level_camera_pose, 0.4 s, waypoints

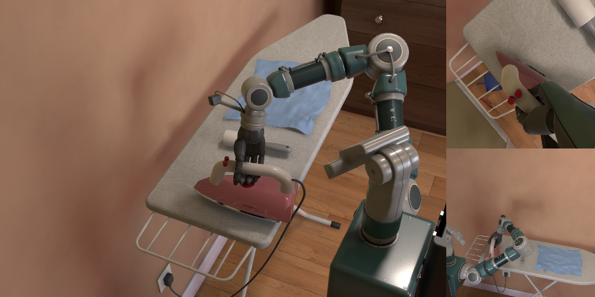R -32 1066 988, -21 48 -85, -1 87 49, 0, tips 18 57 118, 20 63 124, 5 47 123, -12 51 119, -27 63 109. Camera 2094, -5 70 72, 100 6 0
R492767497479548415499587549000t500500500i500500500m500500500r500500500l500500500

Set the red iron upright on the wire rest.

R476763483470549418505586550000t501517489i499481493m500494497r500498499l501497500
